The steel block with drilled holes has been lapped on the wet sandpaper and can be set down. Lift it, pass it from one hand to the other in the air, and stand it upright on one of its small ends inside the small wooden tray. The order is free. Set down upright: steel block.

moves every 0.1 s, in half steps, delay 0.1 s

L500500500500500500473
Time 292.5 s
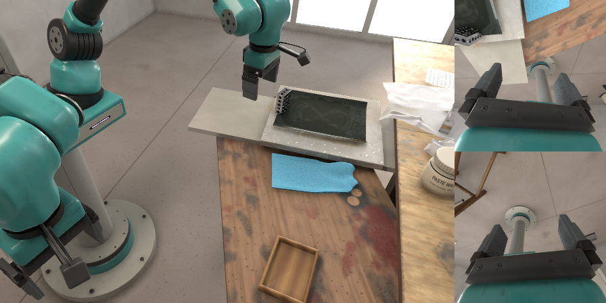C543 R439613308500600500444500417094 L521613429500600500444500417094

L505502507500492500500
L512504519500482500500
L518506530500472500500
L521508537500464500500
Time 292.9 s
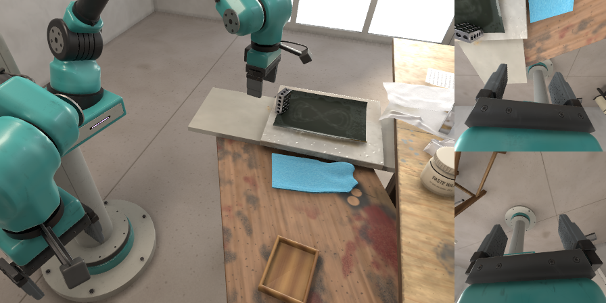C543 R439613308500600500444500417094 L523613431501600500451500413072

L523510538500462500500
L523510538500462500500
L524512540500462500500
L524510540500462500500
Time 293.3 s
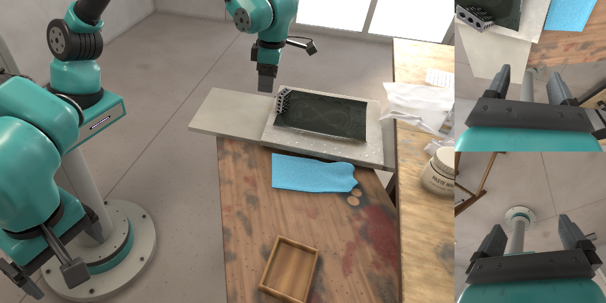C543 R439613308500600500444500417094 L529616441500600500482500402067

L523510538500462500500
L521512539500462500500
L523512538502462499500
L523512538502462499500
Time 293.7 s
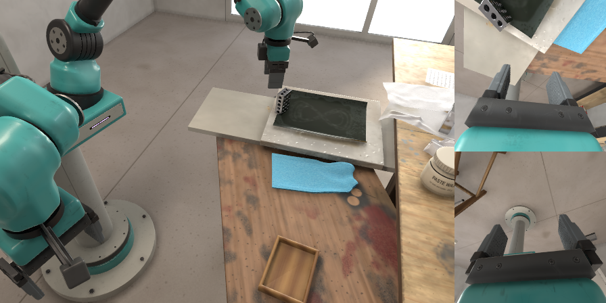C543 R439613308500600500444500417094 L534618449500600500511500401067

L522514536500462500500
L523514538500462500500
L522514536500464500500
L521516539500462500500
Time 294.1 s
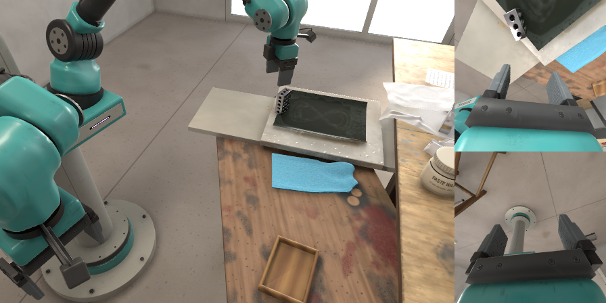C543 R439613308500600500444500417094 L539621457500600500539500408067

L521518537500462500500
L521518537500462500500
L520520535500462500500
L519524533502462499500
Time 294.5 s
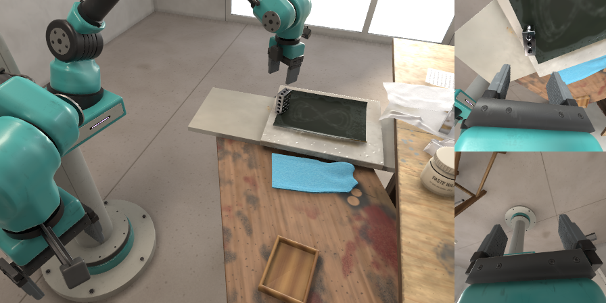C543 R439613308500600500444500417094 L543625466500600500564500423067

L517528528502468499500
L512532521500476500500
L507524512500484500500
L503510503
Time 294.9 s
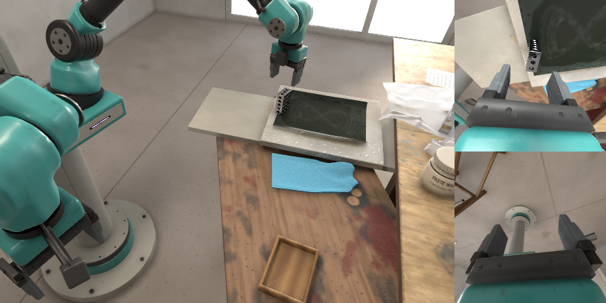C543 R439613308500600500444500417094 L546631470500600500577500437067

hold
hold
L500504500
L501524497
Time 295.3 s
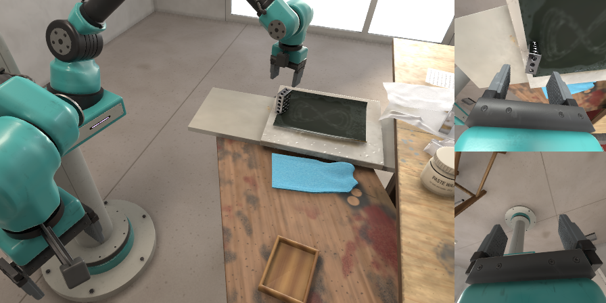C543 R439613308500600500444500417094 L546632470500600500578500437067

L502544493500502500478
L502558493
L503562497
L502554499
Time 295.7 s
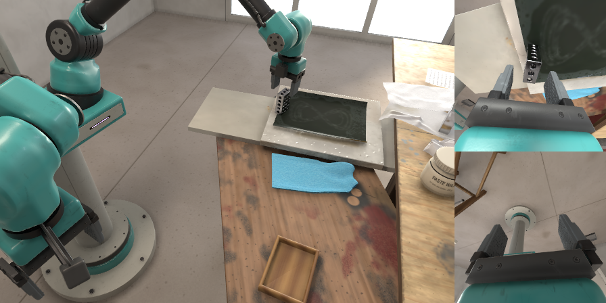C543 R439613308500600500444500417094 L547643469500600500577500436048

L499536498
L499520498
hold
hold
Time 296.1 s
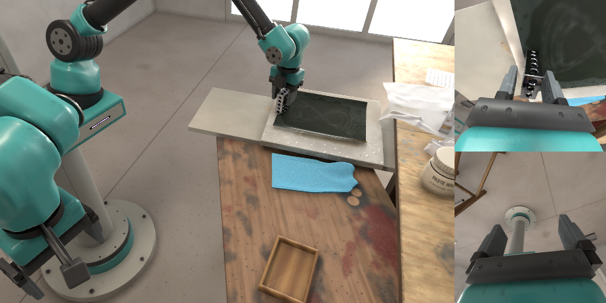C543 R439613308500600500444500417094 L547648469500600500577500436045

L500500500500500500460
L500500500500500500460
L500500500500500500460
L500500500500500500465
hold
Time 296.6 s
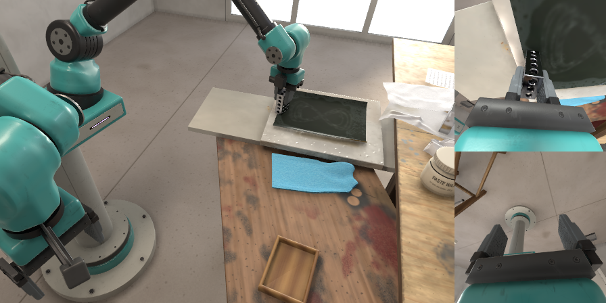C543 R439613308500600500444500417094 L547648469500600500577500436025

hold
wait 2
R512500510507502495468 L498472494497502499500
R524502523513502489500 L496446489493504498500
R534502532518502485500 L493436477483510496500
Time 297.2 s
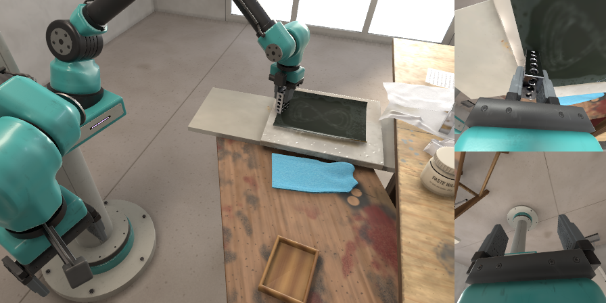C543 R441613310504600505443506418083 L546643468501600498576498435025

R540502536521502481500 L492440467474516493500
R540502538520504479500 L488444457470518490500
R541502540523504481500 L484452453469518491500
R543502539523504481500 L482460447469518492500
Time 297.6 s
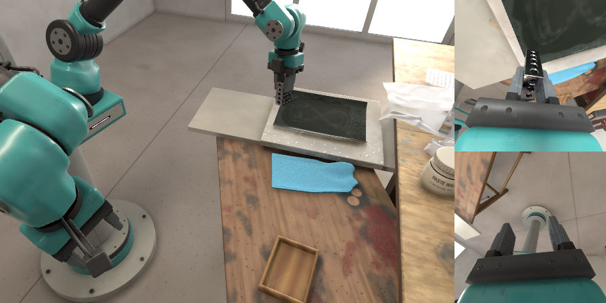C543 R450614319518596520444526422062 L543632459505597477567479429025

R543502539522504479500 L481462445469518492500
R541502540523504481500 L480466441469518491500
R542500537523504481500 L480470443467518491500
R542500537522504479500 L479474440467518491500
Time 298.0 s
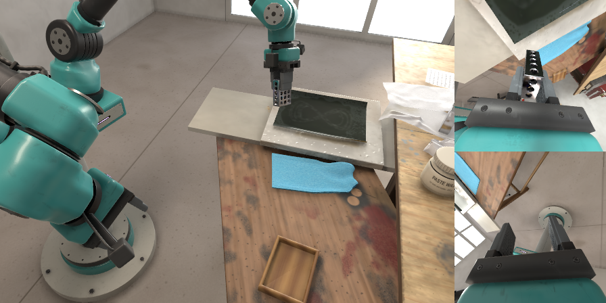C543 R458614326530590533446544428062 L540626448507590457557461427025

R540502538522504479500 L477476440469518491500
R542502537523504481500 L476478438469518491500
R542500537524502480500 L476478438467520493500
R540498538523502481500 L477480440469520492500
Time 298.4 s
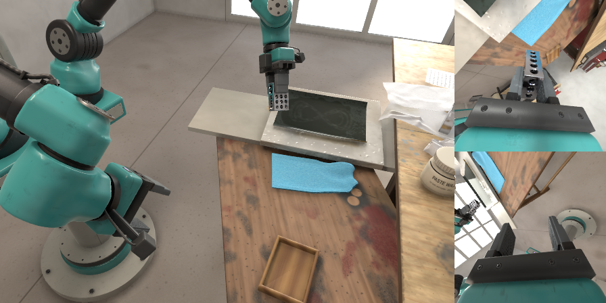C543 R469614336545576547453565440062 L534621433504576435542439433025

R540500538522504479500 L476482438469518491500
R540498538522504479500 L476484438467518491500
R539500534523504481500 L477486440467518491500
R540500536524504480500 L477486440467518491500
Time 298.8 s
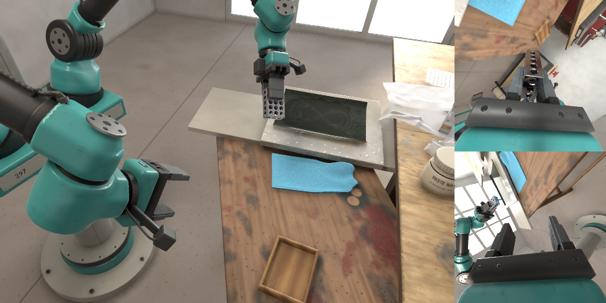C543 R478614344557560556462580454062 L529618420499558419529422444025

R540498536524504480500 L475486441469518492500
R540498536523502481500 L475488441469518492500
R540498538522502479500 L475488439467520491500
R540498536522504479500 L473490442467520491500
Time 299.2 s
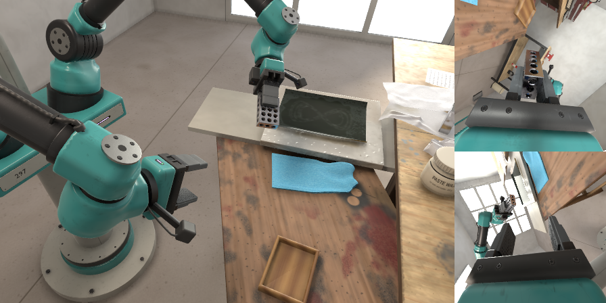C543 R487614352566540563474591469062 L523615407490539409517410460025

R541498536522504479500 L473490442467518491500
R540498536523504481500 L475492441467518491500
R539498534523504481500 L475494441467518491500
R539498534523504481500 L473494442467518493500
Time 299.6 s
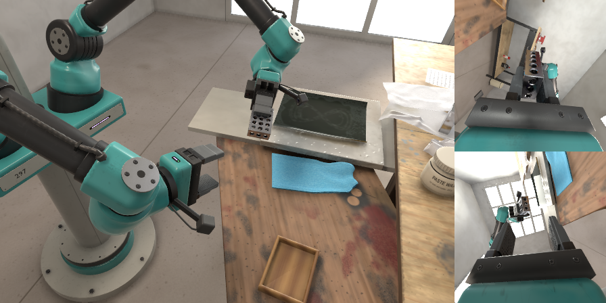C543 R495613360573520566487598485062 L518614394478518404506402481025

R536498533523502481500 L474492444469518492500
R530496527519502482500 L478494448476514492500
R522498519514502486500 L484496457483510496500
R513498512 L490498474489506498500
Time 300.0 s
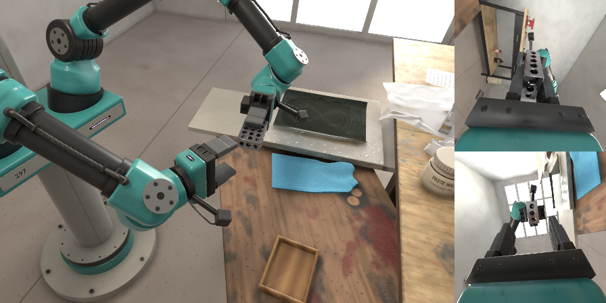C543 R502613366575503566498600498062 L513613384469503405500400497025

hold
hold
hold
R514504514502500499484
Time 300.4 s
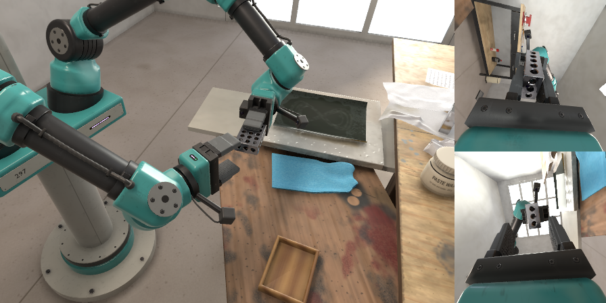C543 R503613367575500566500600500062 L512613382468500405500400500025

R530506529
R540506536 L500498500
R541504534
R532502528
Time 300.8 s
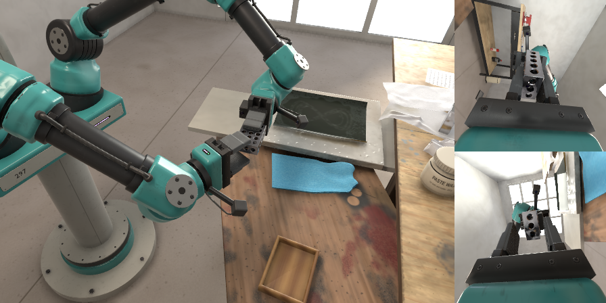C543 R511614373575499566500600500046 L512612382468500405500400500025

R522502519
R510500509
hold
R500500500
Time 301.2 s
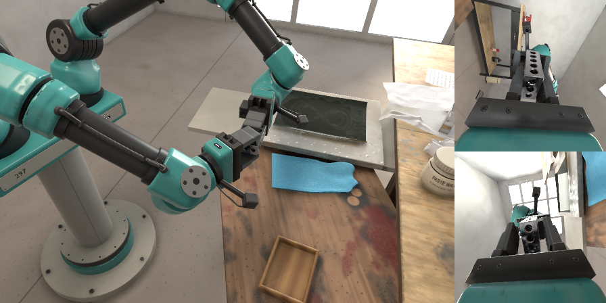C543 R514614376575499566500600500046 L512612382468500405500400500025

R500500500500500500460
R500500500500500500460
R500500500500500500460
hold
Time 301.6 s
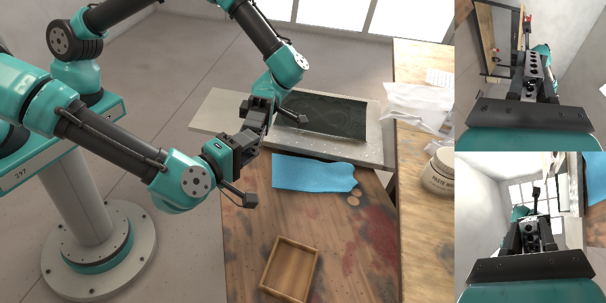C543 R514614376575500566500600500026 L512612382468500405500400500025

hold
L498498501499500503500
hold
hold
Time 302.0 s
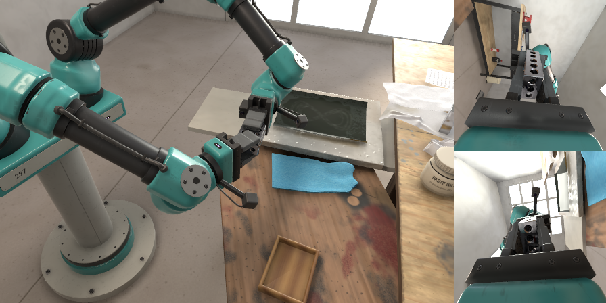C543 R514614376575500566500600500025 L512612382468500405499400500025

L500500500
hold
hold
L500500500501500502513
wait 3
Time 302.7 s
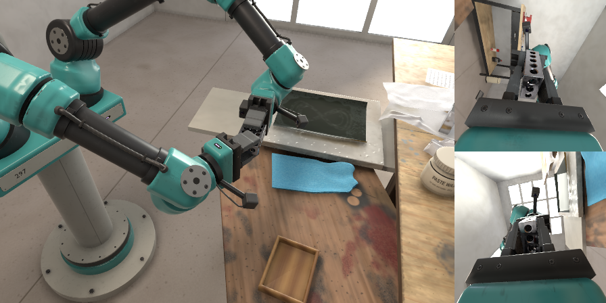C543 R514614376575500566500600500025 L512612382468500405500400500038

R500498496500500500500 L502500506500500500540
R499502475496500501500 L512500538500500500540
R495508455491500504500 L523500572500500500540
R499512453479500508500 L531500591500500500538
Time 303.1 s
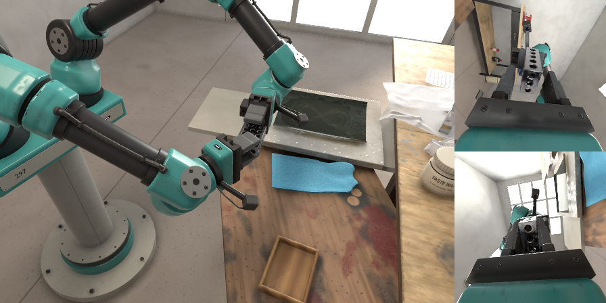C543 R513615372575502566499600497025 L514612387468500405500400500061

R504516460469502510500 L532500595
R508516465466502511500 L530500583
R510518464465502514500 L522500564
R510516464465502514500 L512500536
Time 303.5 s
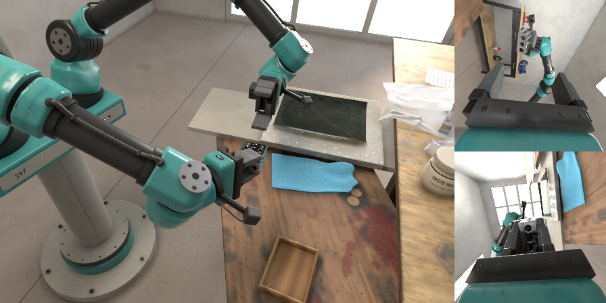C543 R514619363575523563492596475025 L521612406468500405500400500094

R511518466465502514500 L504500511
R511520466465502514500 L500500500
R512520465465502514500
R513520467465502514500
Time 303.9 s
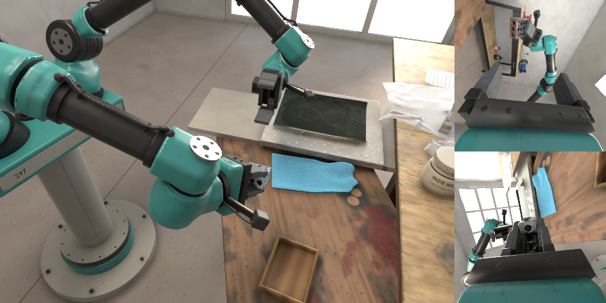C543 R516623357572544554483587453025 L522612409468500405500400500094

R513520467464502512500
R513522467464502512500
R513524467465502514500
R516522468465502514500
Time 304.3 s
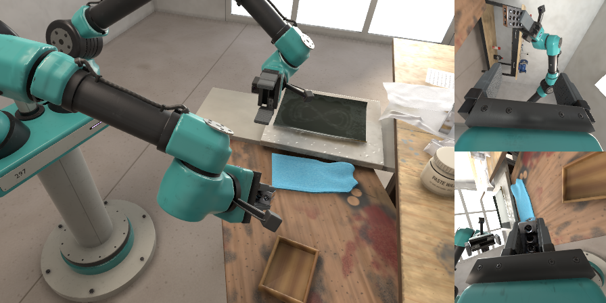C543 R519629348566565537474566430025 L522612409468500405500400500094

R516522468464502512500
R515524471463502514500
R515524471463502514500
R514524469464502512500
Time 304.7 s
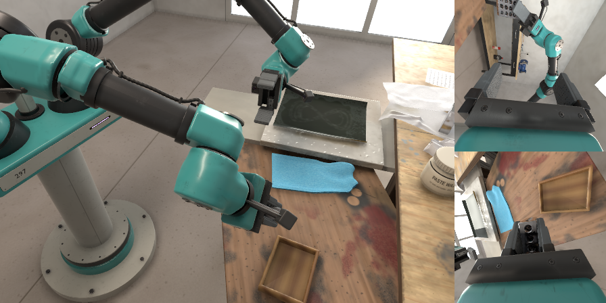C543 R522634341559579517468542415025 L522613409468500405500400500094

R517526472464502512500
R516526475462502512500
R517526478464500512500
R516526481472500511500
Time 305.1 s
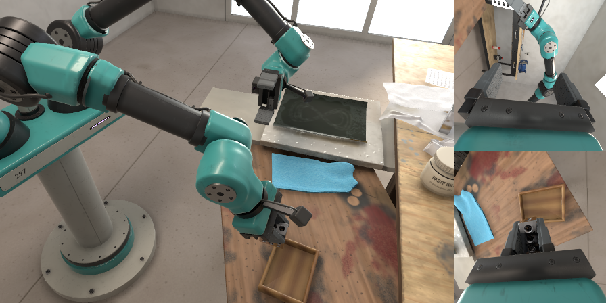C543 R525640335551586494465514408025 L521612409468500405500400500094

R514526486479502508500
R508514493486502503500
R504504499
hold
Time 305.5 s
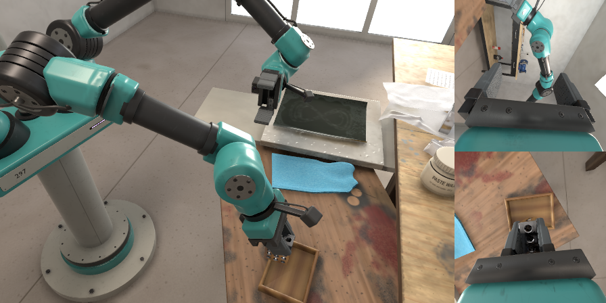C543 R528645332547586482464500407025 L521613409468500405500400500094

hold
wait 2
R498496501
hold
hold
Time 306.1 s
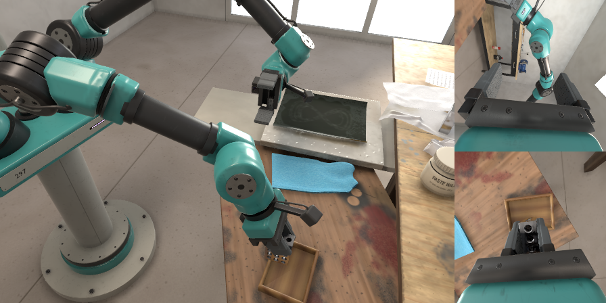C543 R528644333547586482464500407025 L522612409468500405500400500094

hold
R519500495
R538506492
R538528494
R530542495500500500500
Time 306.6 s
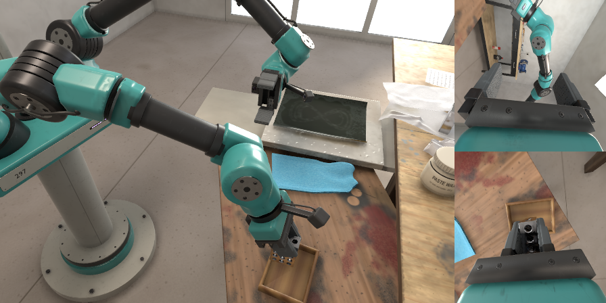C543 R533646331547586482464500407025 L521613409468500405500400500094

R518548497
R508542499
R501532497
R500520500
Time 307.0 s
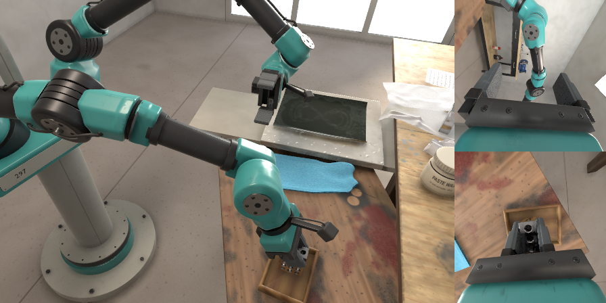C543 R536656331547587482464500407025 L522613409468500405500400500094

R500508500
hold
hold
R500504500500500500513
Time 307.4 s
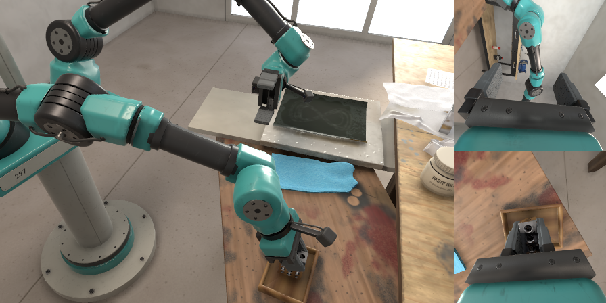C543 R536657331547587482464500407025 L521612409468500405500400500094

hold
hold
hold
R495488504500500500540
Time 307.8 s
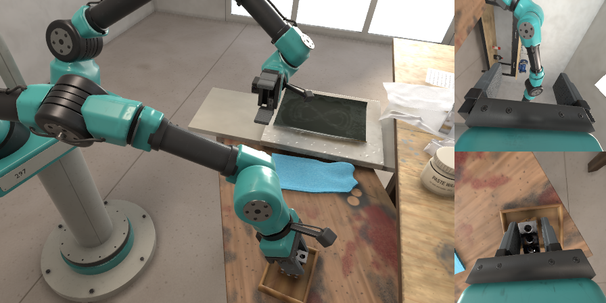C543 R536658331546587482464500407038 L521612409468500405500400500094

R484464508500500500540
R474440510500500500533
R468428510
R466426513
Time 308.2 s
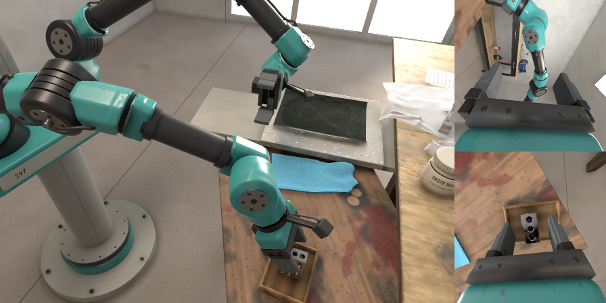C543 R532649332547587482464500407070 L521612409468500405500400500094

R465422514
R468432512
R476446509
R483466506
